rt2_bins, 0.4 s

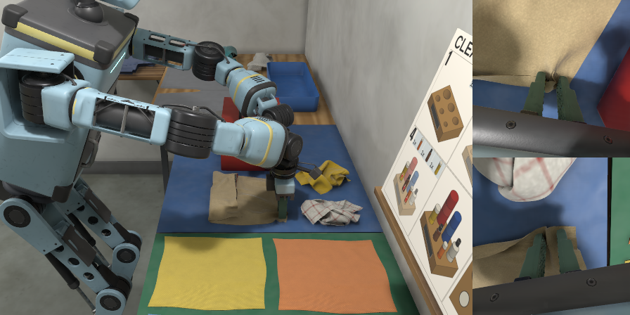R 594 -152 14, 1 -1 -100, 2 -100 1, 17. L 584 11 15, -1 0 -100, 1 100 0, 17. Base. Camera 473 -1208 769, 0 87 -48, 100 0 0

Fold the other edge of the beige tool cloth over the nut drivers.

0 128 132 128 128 128 127 237 128 126 128 128 128 128 237 128 128 128
